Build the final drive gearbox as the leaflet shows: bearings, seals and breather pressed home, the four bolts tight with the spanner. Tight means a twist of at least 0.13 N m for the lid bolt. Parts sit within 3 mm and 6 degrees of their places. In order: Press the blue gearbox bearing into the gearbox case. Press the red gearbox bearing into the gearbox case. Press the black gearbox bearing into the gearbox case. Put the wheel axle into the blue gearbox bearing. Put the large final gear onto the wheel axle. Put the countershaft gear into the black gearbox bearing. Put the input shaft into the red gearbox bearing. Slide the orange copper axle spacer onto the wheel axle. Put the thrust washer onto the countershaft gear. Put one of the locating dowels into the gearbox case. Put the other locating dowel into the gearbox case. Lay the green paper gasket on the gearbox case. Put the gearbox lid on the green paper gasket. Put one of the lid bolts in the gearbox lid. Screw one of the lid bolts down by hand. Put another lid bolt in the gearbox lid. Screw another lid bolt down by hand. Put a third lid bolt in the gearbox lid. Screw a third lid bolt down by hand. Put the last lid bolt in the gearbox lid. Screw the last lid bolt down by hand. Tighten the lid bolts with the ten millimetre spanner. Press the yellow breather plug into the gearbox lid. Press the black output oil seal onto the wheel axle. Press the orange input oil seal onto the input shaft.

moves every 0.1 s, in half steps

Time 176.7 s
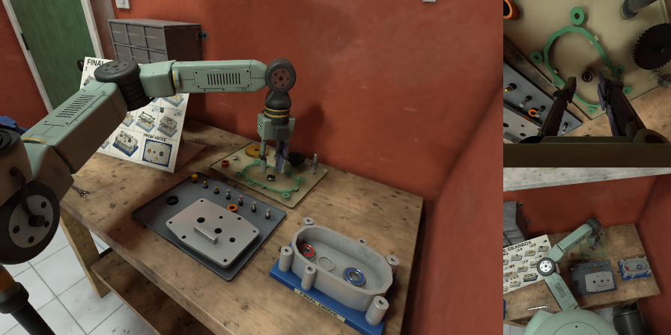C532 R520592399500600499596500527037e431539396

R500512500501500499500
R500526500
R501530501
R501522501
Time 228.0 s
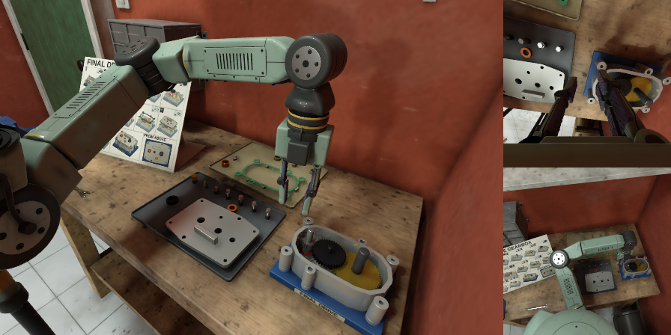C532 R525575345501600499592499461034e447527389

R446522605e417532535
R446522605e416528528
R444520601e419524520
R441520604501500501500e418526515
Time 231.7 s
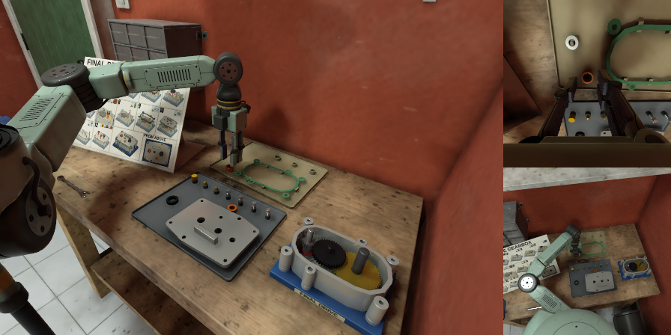C532 R490591410500600500582500442034e402542396

hold
R499512499
R499526499
R501528499
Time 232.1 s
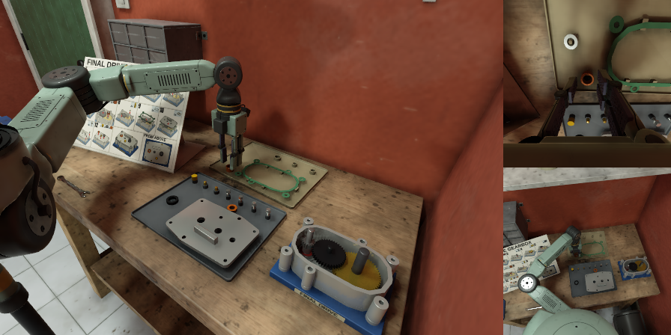C532 R490595410500600500582500442034e401544396

R501522499
hold
hold
R499500501
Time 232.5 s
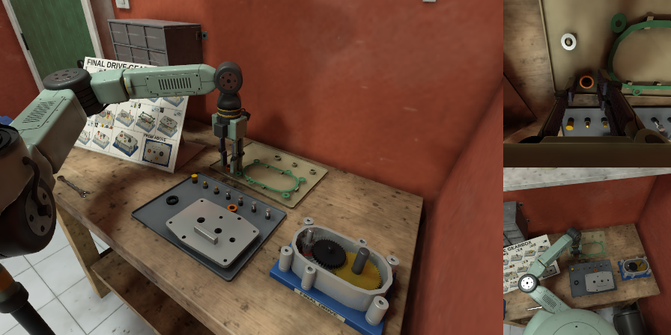C532 R490597410500600500582500442034e401545396

hold
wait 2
R500500500500500500479
hold
hold
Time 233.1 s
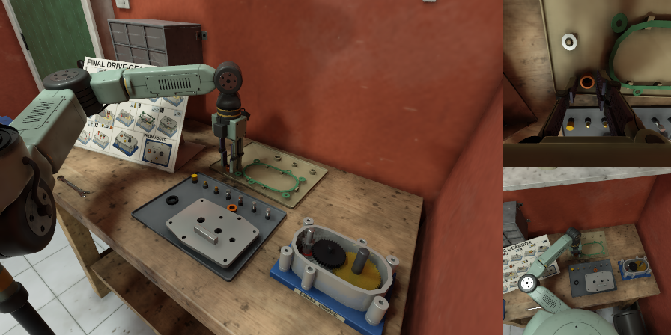C532 R490597410500600500582500442029e401545396

hold
hold
hold
hold
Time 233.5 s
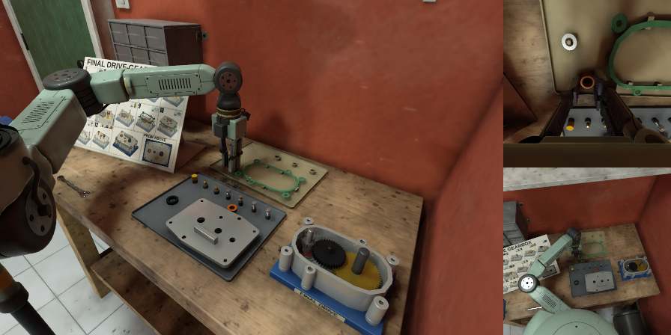C532 R490597410500600500582500442022e401545396

hold
hold
hold
R500478500
R503458497500502500500
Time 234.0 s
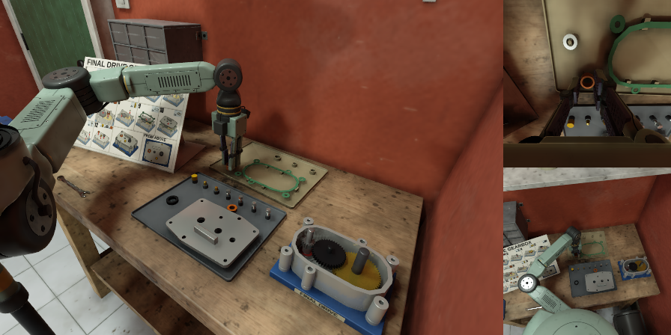C532 R490594410500600500582500442022e401544396

R507452487500504500500
R516458473500508500500
R535466447500514500500
R551472423499522501500
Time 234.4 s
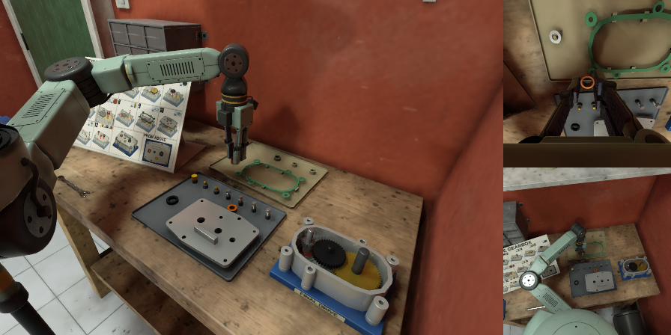C532 R495585401500600500576500435022e405539396

R561480408500526500500
R566484401499528499500
R564486402499528499500e575494500
R564486402499528499500e579494496
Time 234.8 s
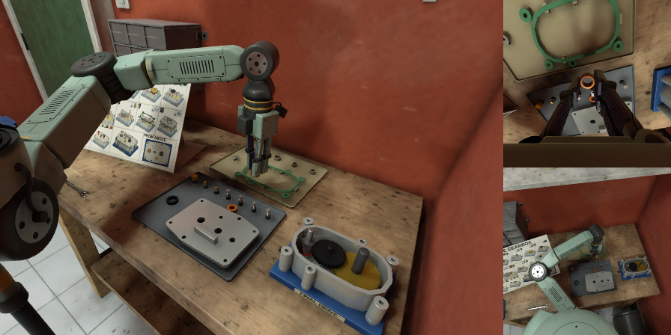C532 R510581380500600500561500421022e420536396

R564484399499528499500e585490490
R564482402500528500500
R563480404500530500500
R564480402499530499500
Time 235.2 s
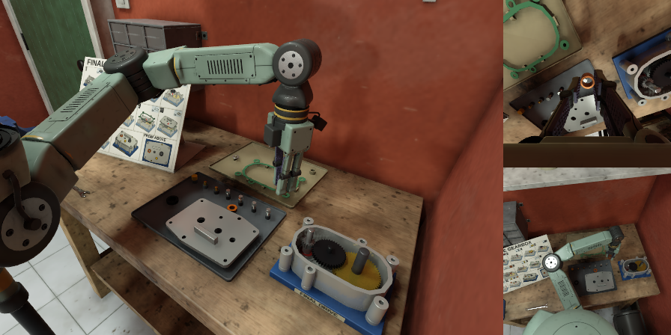C532 R524577358500600500542500409022e440533393

R564476402499530499500
R564474402499530499500
R564474402499528499500
R561474405500526500500
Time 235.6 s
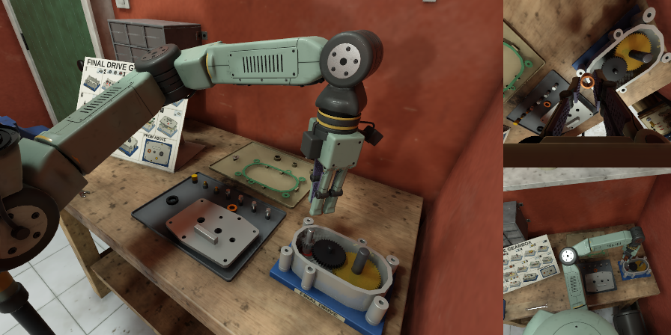C532 R539572337499600500521500402022e460529384

R560474409500526500500
R557478415500524497500
R545492432500520497500
R535502444499516499500
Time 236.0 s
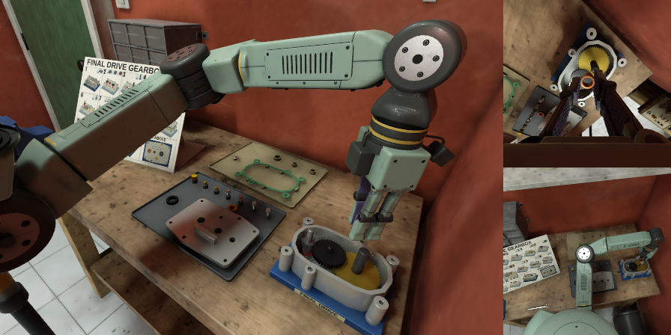C532 R550568320499600500504500400022e477527371

R520514469499508499500
R509522489
R501516499
hold
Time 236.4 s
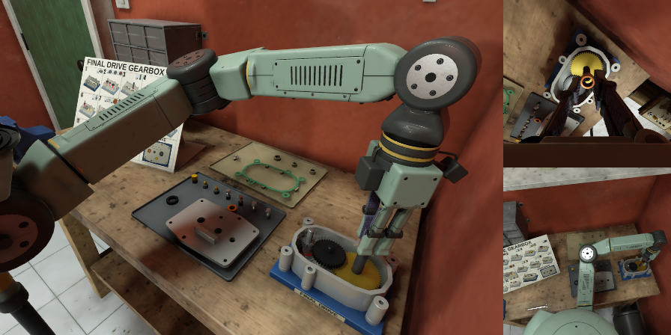C532 R552572317500600499502499400022e480528369

hold
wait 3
R500502503
R500504503
R501508501
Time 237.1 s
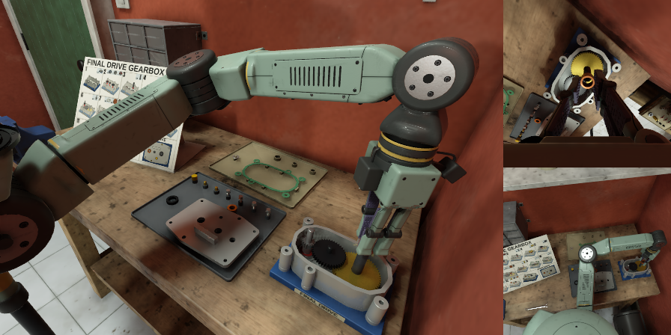C532 R552572317500600499502499400022e480529369

R500510500
R500510500
R500510500
R500510500
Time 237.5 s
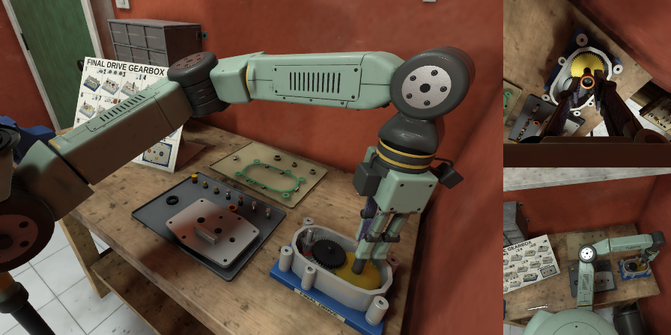C532 R552575317500600499502499400022e480530369

R500512500
R500512500
R500510500
R500510500
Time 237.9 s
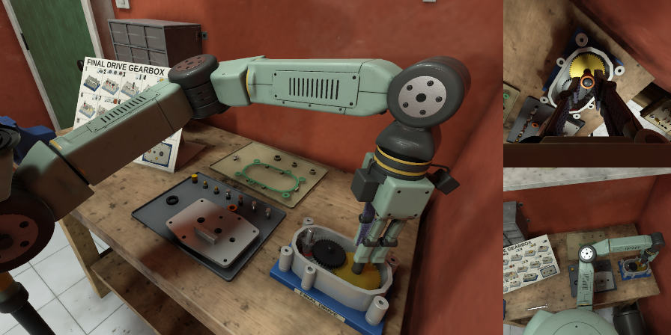C532 R552577317500600499502499400022e480531370

R500510500
R500510500e503512503
R500510500
R500510500
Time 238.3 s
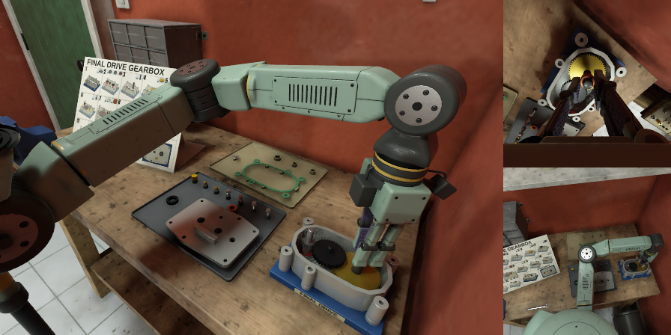C532 R552579317500600499502499400022e480533370

R500512500
R500512500
R500510500
R500510500
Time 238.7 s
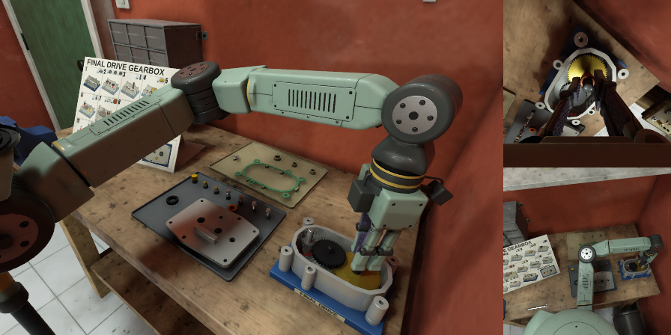C532 R552582317500600499502499400022e480534371

R500510500
R500510500
R500510500
R500510500
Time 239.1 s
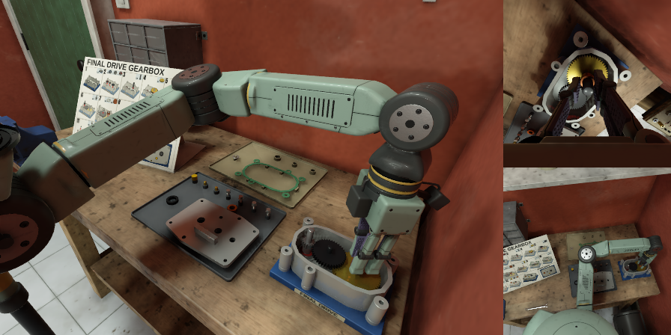C532 R552584317500600499502499400022e480535371

R500510500
R500510500
R500508500
hold
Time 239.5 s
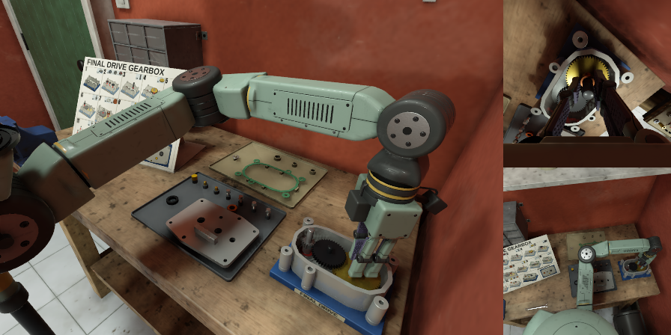C532 R552586317500600499502499400022e480536371

hold
hold
R500500500500500500514
R500500500500500500509
hold
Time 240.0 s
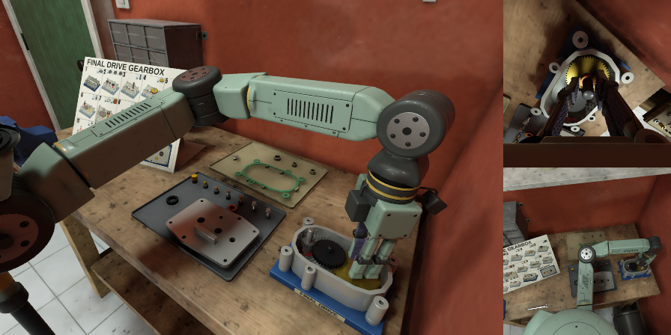C532 R552586317500600499502499400030e480536372

hold
hold
hold
R500476500
R500452500
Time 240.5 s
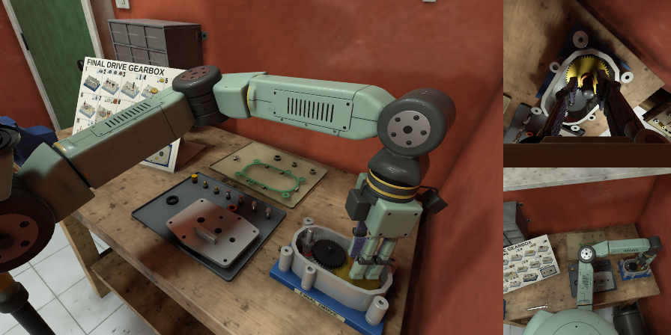C532 R552584317500600499502499400031e480535371

R497442500
R497446506500498500500
R490462524500486500500
R476480548501472501500
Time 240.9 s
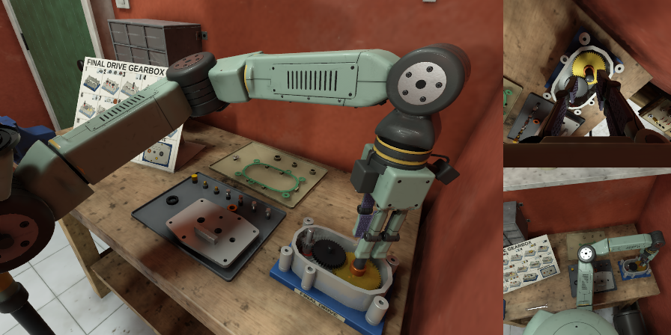C532 R551573319500600499506499400031e478530371

R460500574501458501500
R453514592500448500500
R449522602499442501500
R446524608499440501500
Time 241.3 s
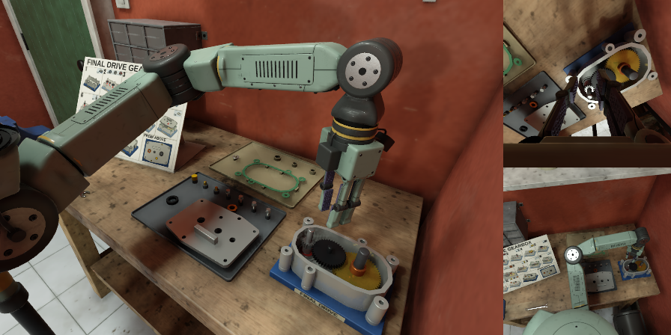C532 R541575338500600500542499409031e463529382

R444524606501440501500
R444522609501440501500e414508541
R446520608500442500500
R446520608499444501500
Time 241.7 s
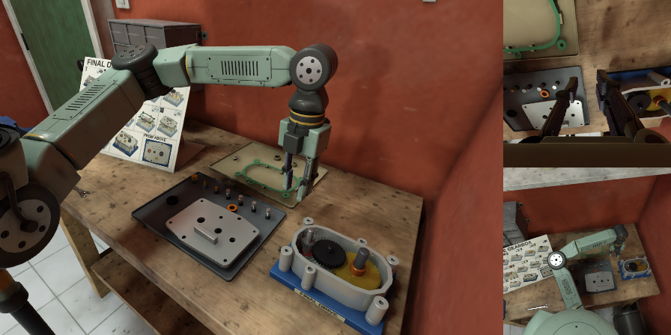C532 R528580362501600500578499438031e443530391

R446518605500448503500
R446516608501452501500
R444514606501458501500
R441512609501460501500
